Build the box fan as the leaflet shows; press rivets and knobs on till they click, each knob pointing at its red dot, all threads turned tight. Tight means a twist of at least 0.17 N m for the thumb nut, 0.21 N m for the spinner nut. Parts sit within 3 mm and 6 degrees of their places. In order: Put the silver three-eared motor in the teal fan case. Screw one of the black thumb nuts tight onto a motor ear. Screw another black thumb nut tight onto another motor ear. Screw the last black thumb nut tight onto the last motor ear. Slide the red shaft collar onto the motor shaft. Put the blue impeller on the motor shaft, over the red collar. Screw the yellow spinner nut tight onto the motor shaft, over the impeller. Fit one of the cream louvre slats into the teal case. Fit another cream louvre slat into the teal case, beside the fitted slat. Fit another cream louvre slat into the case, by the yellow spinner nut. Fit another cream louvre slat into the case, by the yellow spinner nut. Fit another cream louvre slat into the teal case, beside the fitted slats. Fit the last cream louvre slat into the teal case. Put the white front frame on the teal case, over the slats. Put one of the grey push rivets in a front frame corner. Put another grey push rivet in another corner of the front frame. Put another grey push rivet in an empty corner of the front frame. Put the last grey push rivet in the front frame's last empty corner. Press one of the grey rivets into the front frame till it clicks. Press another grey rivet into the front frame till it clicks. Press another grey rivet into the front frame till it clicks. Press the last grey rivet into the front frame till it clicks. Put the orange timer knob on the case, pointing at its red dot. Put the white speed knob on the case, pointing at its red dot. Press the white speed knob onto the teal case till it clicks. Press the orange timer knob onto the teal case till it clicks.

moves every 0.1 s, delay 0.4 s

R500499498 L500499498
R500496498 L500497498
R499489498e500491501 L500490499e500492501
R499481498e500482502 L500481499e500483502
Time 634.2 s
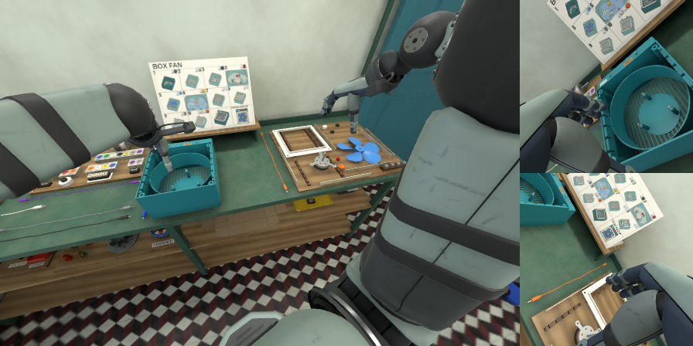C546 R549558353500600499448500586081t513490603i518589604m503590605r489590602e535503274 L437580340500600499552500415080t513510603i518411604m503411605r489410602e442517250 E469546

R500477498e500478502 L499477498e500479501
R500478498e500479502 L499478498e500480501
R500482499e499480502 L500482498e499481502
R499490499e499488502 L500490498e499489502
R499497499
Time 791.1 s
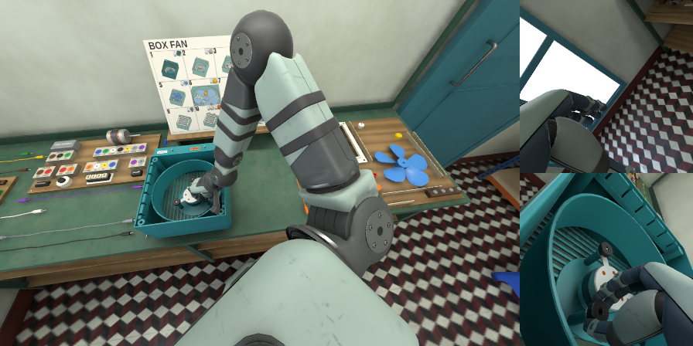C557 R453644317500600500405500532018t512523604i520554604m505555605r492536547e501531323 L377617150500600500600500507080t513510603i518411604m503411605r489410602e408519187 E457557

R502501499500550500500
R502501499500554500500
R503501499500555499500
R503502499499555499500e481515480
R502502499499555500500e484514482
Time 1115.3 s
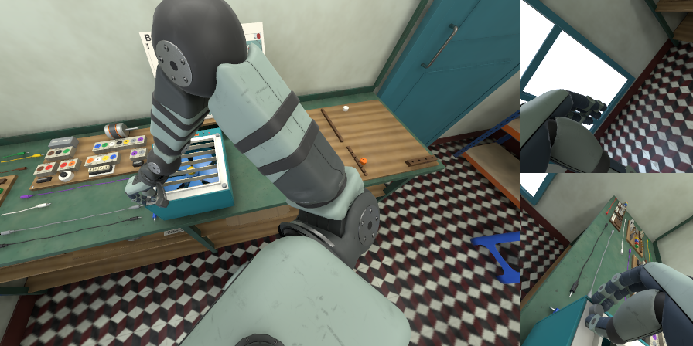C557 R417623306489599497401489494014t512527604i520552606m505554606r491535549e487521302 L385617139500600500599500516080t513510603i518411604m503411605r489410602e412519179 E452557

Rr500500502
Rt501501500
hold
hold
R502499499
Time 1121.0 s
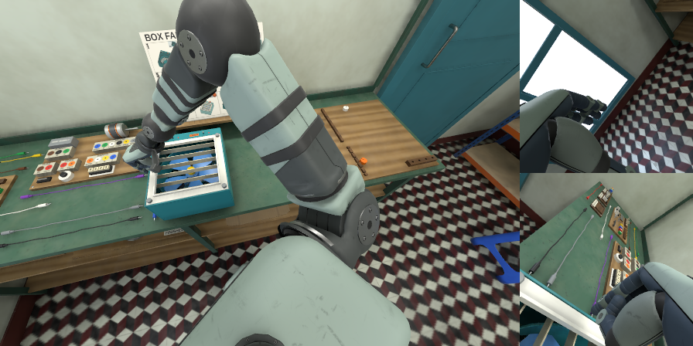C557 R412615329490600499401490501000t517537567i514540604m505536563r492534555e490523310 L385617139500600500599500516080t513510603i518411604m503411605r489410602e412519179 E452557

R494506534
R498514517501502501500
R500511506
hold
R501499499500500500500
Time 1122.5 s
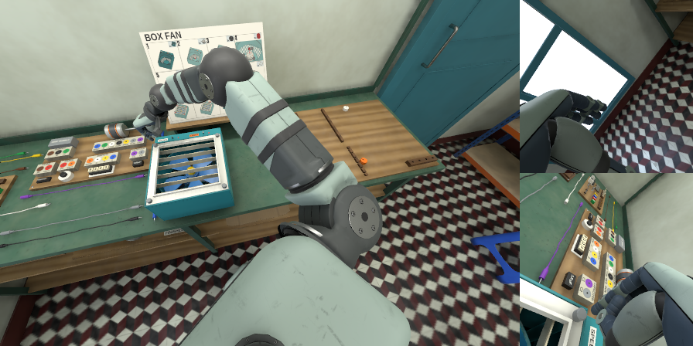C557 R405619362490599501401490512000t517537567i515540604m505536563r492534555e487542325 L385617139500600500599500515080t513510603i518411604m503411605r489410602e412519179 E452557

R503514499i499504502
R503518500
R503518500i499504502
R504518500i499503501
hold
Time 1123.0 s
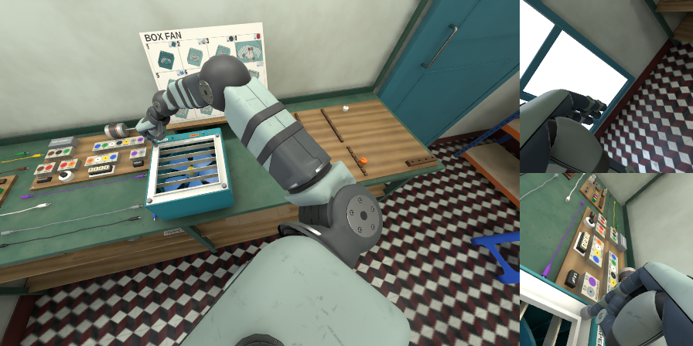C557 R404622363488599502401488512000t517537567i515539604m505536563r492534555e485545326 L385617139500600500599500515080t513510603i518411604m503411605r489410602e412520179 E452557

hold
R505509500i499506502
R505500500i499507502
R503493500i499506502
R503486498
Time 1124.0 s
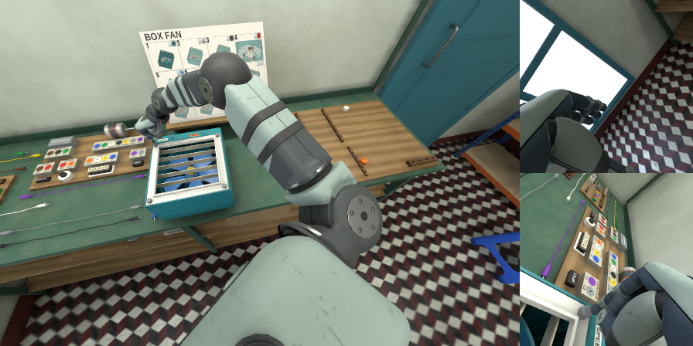C557 R405620362490599501401490512000t517537567i514542605m505536563r492534555e487543324 L385617139500600500599500515080t513510603i518411604m503411605r489410602e413519179 E452557

R526495459499496500500
R526495459499496500500
R525495460500496499500
R521496467500496499500
R516497476500497500500
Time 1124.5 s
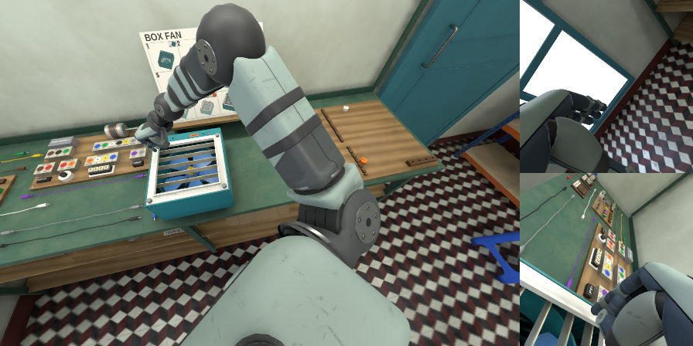C557 R415615345489599501401489506000t517537567i514540605m505536563r492534555e492526317 L385617139500600500599500515080t513510603i518411604m503411605r489410602e412520179 E452557

R509499487
hold
hold
hold
hold
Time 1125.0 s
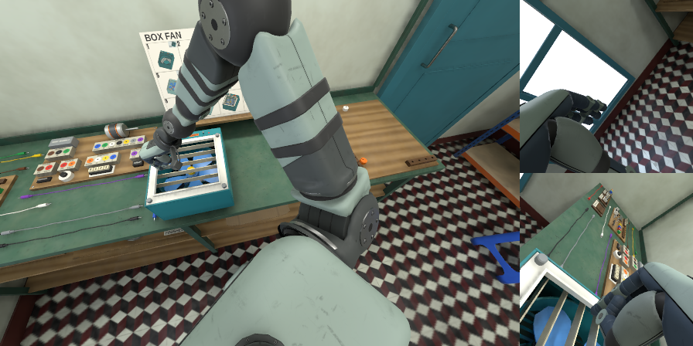C557 R426612327489599501401489499000t517537567i514540605m505536563r492534555e498516308 L385617139500600500599500516080t513510603i518411604m503411605r489410602e412520179 E452557

hold
B501500497
B504501486
B507501472
B511502458
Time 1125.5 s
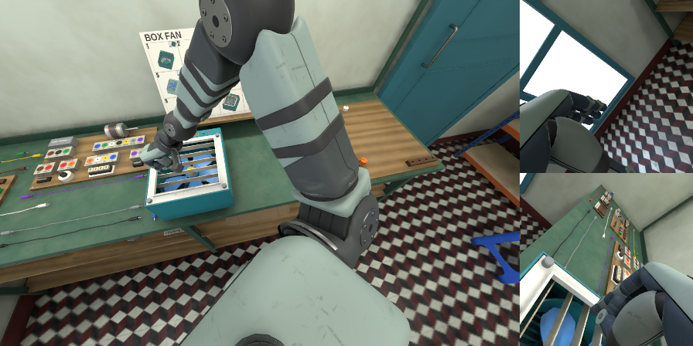C557 R427612325489599500401489499000t517537567i514540605m505536563r492534555e498515308 L385617139500600500599500516080t513510603i518411604m503411605r489410602e412519179 E452557

B515502446
B518503437
B519503431
B519503429
B519502429
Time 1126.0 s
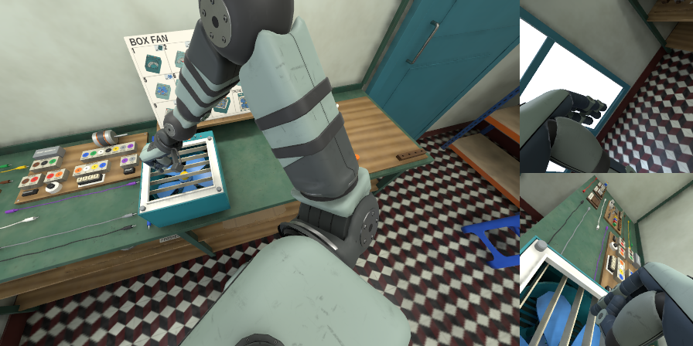C557 R426612326489599500401489499000t517537567i514540605m505536563r492534555e497515308 L385617139500600501599500515080t513510603i518411604m503411605r489410602e412520180 E452557

B518502433
B516502441
B513502451
B509501463
B506501477
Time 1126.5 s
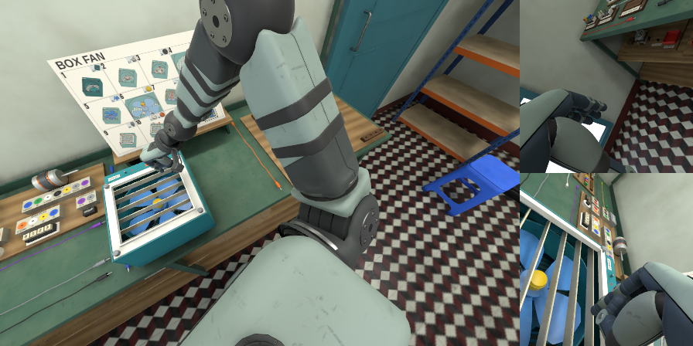C557 R427613325489599500401489499000t517537567i514540605m505536563r492534555e498515308 L385617139500600500599500515080t513510603i518411604m503411605r489410602e413519179 E452557

hold
hold
R499499499 B500500500
R490500497500499500500
R478502497500498500500
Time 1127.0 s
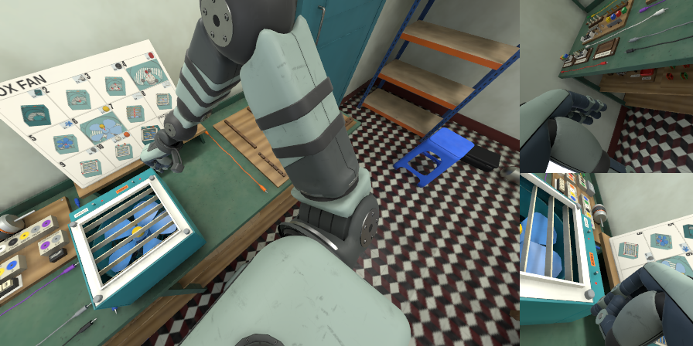C557 R427613325489599500401489499000t517537567i514540605m505536563r492534555e498515307 L385617139500600500599500516080t513510603i518411604m503411605r489410602e413519178 E452557

R469503503500498500500
R469504508
R481510507499499500500
R494514503
R501510501
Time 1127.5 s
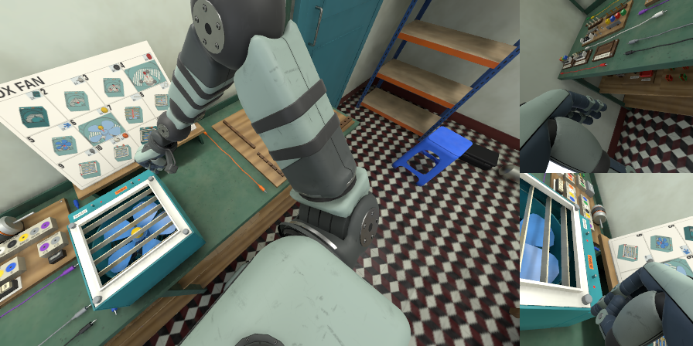C557 R421613324489599500401489498000t517537567i514540605m505536563r492534555e494517307 L385617139500600500599500516080t513510603i518411604m503411605r489410602e412520179 E452557

hold
hold
R501499500
R501500500
R501505499
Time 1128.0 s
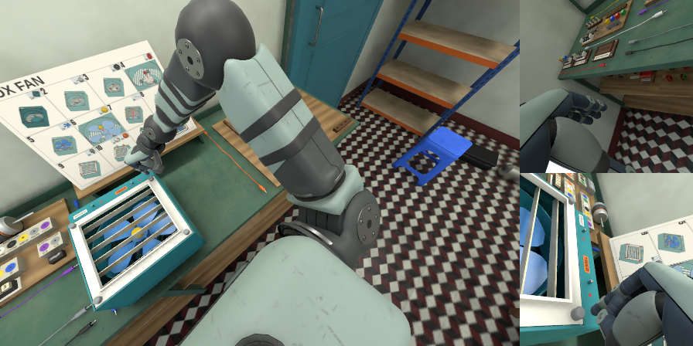C557 R412618327490599499401490496000t517537567i514540605m505536563r492534555e488524310 L385617139500600500599500516080t513510603i518411604m503411605r489410602e412519179 E452557

R501509498501500500500
R501510498
R502508498
R502508499
R502511500i500501500
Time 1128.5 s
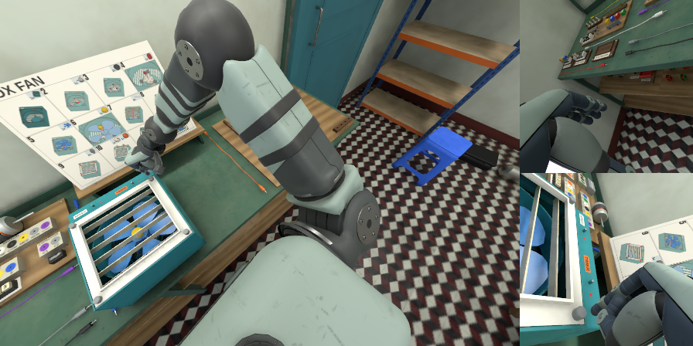C557 R412619327490599499401490496000t517537567i514540605m505536563r492534555e488525310 L385617139500600500599500516080t513510603i518411604m503411605r489410602e412519179 E452557

R503514500
R503517500
Ri499503501
R505517500i499505502
hold
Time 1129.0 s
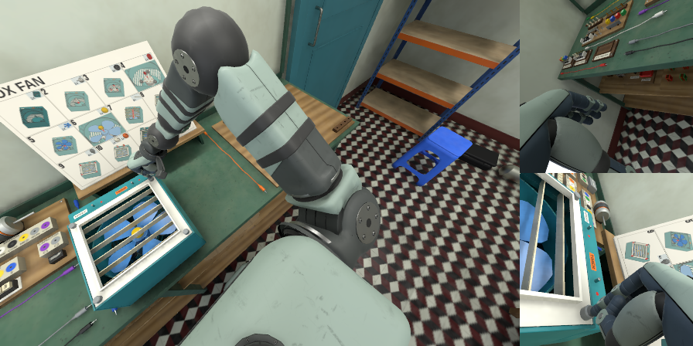C557 R411622327488599501401488496000t517537567i515538604m505536563r492534555e486527311 L385617139500600500599500515080t513510603i518411604m503411605r489410602e412520179 E452557

hold
R506509500
R506501500i499506502
R504493500i499505502
R504486499i499504501
R508484492500497500500i500499500
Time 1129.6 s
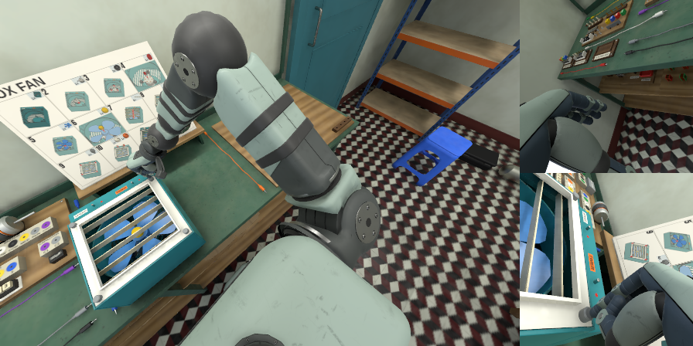C557 R410622327487599501401487496000t517537567i515536603m505536563r492534555e485528312 L385618140500600500599500515080t513510603i518411604m503411605r489410602e411520180 E452557

R515487485500493500500
R523491477500489500500
R529495470500485500500
R532497466500483500500
R534497464500483500500
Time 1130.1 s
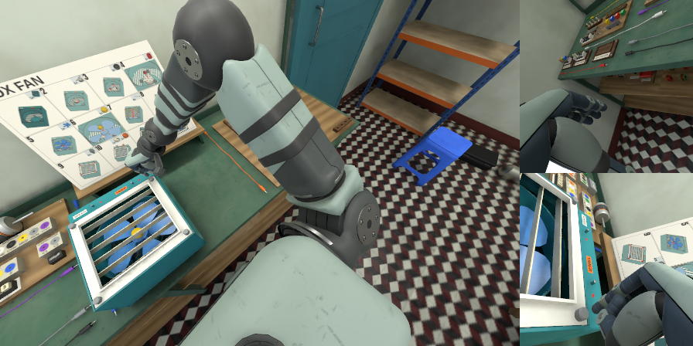C557 R413618325490599500401490494000t517537567i514543605m505536563r492534555e489523309 L385617139500600500599500516080t513510603i518411604m503411605r489410602e413519179 E452557

R535496463499483500500
R535496463499482500500
R534496464500482500500
R533497465500483500500
R531498467499484500500
